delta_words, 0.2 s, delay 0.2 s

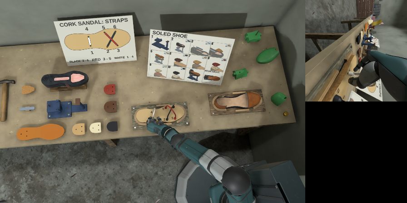R 13 1422 320, 1 69 73, -100 -3 4, 12, tips 14 28 124, 15 67 125, 7 43 68. Base. Camera 1482, 0 96 28, 100 0 0

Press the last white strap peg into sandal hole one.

R up 3 tipnear 1 tipright 1 close 1t500500500i500499500m500500505
